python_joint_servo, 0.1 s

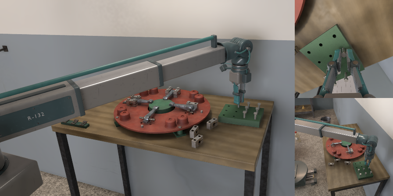R joints 35 91 265 260 0 -91 85, 860 -560 883, 0 0 -100, 87 -50 0, 12. Torso joints 597. Camera -374 -805 1468, 80 44 -41, 44 -89 -9
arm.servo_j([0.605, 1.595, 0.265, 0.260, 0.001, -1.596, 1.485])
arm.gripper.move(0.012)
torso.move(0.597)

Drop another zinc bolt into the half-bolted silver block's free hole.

arm.servo_j([0.605, 1.604, 0.265, 0.260, 0.001, -1.605, 1.485])
arm.gripper.move(0.000)
